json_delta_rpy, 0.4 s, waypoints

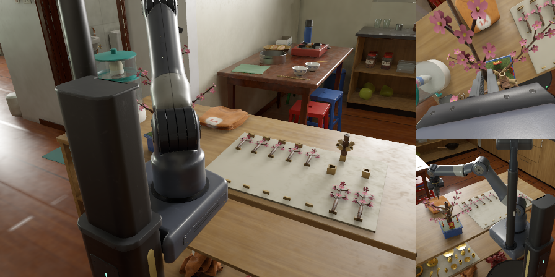R 533 377 1104, 24 -4 -97, -18 -98 -1, 10. Base. Camera -543 -474 1449, 76 48 -44, 52 -85 -3

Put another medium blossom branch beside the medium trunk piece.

{"arm": {"position": {"x": 1.3, "y": -25.0, "z": -27.7}, "rotation": {"roll": -0.9, "pitch": -0.3, "yaw": 0.0}, "grip": 0.00}, "base": {"forward": 0.1, "left": 0.1, "turn_left": 0.0}}
